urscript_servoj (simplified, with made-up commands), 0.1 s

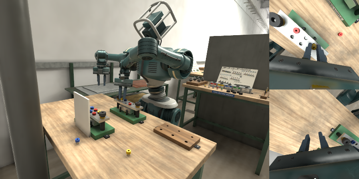R joints 93 75 -87 138 -85 93 19, 301 -262 167, 0 1 -100, -71 71 0, 31. L joints 104 -1 -104 117 -89 79 -34, 283 -43 118, 15 9 -98, 50 -87 0, 18. Torso joints 433. Base. Camera 854 651 402, -68 -69 -25, -72 69 5
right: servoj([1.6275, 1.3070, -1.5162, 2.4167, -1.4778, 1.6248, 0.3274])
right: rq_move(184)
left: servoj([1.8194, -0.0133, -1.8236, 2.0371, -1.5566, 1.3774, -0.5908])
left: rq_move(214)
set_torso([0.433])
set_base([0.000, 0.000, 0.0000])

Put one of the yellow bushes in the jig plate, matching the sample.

left: servoj([1.8120, -0.0116, -1.8340, 2.0413, -1.5750, 1.3673, -0.5840])
left: rq_move(255)
set_base([0.000, 0.000, 0.0001])
